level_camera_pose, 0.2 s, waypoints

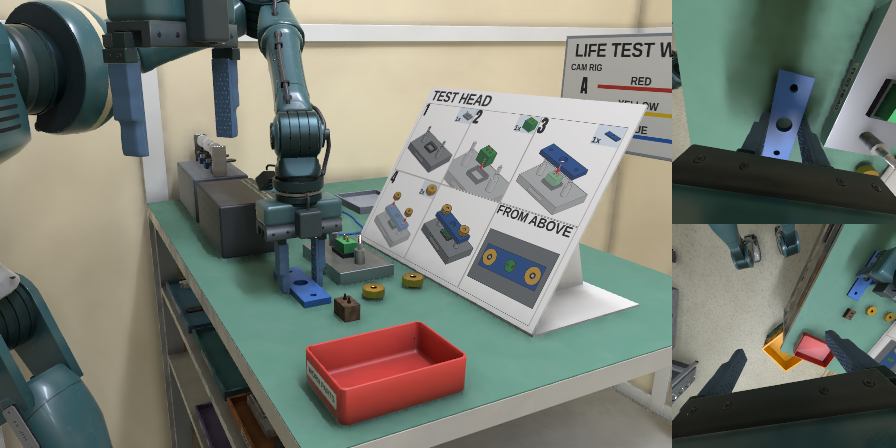R -137 69 525, 0 100 0, 46 0 89, 110. L -53 315 773, 0 100 0, 91 0 41, 39. Base. Camera 1178, 0 29 96, 100 1 0
R466517381500600500546500589110 L487579443500600500591500541039 B500500500

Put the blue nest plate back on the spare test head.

L487578443500600500591500541000
